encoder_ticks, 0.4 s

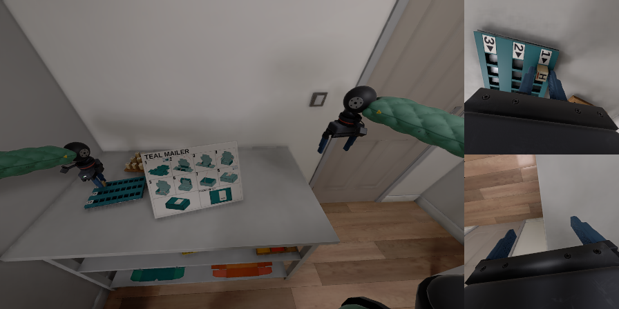R joints 59 82 -52 119 -90 98 -144, 601 -516 1082, 0 0 -100, 0 100 0, 110. L joints 96 64 -121 86 -86 65 116, 783 589 844, 0 1 -100, 100 10 0, 28. Torso joints 706. Base. Camera 146 -13 1477, 77 -12 -63, -15 -99 0
2718,2984,1457,3406,1023,3163,406,110,3145,2775,670,3031,1073,2783,3373,28,706,0,0,2048

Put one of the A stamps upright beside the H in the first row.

2718,2985,1457,3406,1023,3162,406,110,3163,2778,682,3037,1076,2812,3352,28,707,0,0,2048
